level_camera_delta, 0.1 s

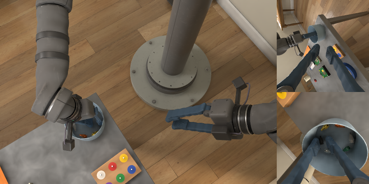R -135 828 184, 24 97 3, -96 24 -15, 17. L 98 663 150, -75 64 14, 55 73 -41, 17. Camera 859, 1 95 32, 100 -1 0

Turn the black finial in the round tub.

R500500500500498500500 L500500500
